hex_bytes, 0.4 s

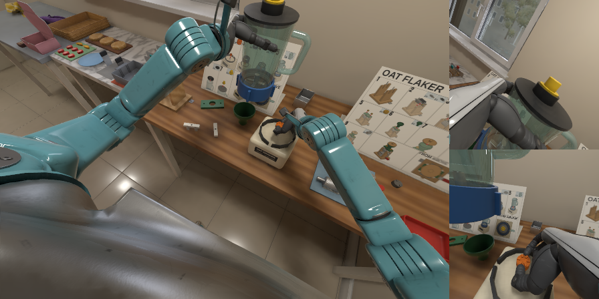R 190 448 400, -44 83 34, 62 0 78, 12, tips 17 27 107, 17 65 108, 6 44 63. L 97 192 472, 93 28 24, 25 0 -97, 96, tips 13 14 122, 19 -110 121, 2 -109 125. Base. Camera 592, 0 83 56, 100 0 0

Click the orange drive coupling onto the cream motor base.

7AA7FE878800800800FFF80080080080080080080080080080080080080080080006F800800800800800800800800800800800800
